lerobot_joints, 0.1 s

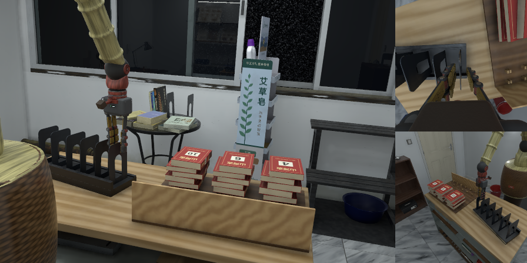R joints 13 23 37 87 0 32 5, 588 -126 165, 1 -1 -100, -29 -96 0, 29. Torso joints 407. Base. Camera -595 -602 588, 95 15 -27, 17 -98 5
{"j1.pos": 12.8, "j2.pos": 22.9, "j3.pos": 37.3, "j4.pos": 86.6, "j5.pos": -0.4, "j6.pos": 32.4, "j7.pos": 4.7, "grip.pos": 22, "t1.pos": 406.8, "forward.pos": 0.0, "left.pos": 0.0, "turn_left.pos": 0.0}

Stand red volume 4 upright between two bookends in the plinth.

{"j1.pos": 12.9, "j2.pos": 21.1, "j3.pos": 36.4, "j4.pos": 87.4, "j5.pos": -0.4, "j6.pos": 34.3, "j7.pos": 5.3, "grip.pos": 52, "t1.pos": 406.9, "forward.pos": 0.0, "left.pos": -0.2, "turn_left.pos": 0.0}
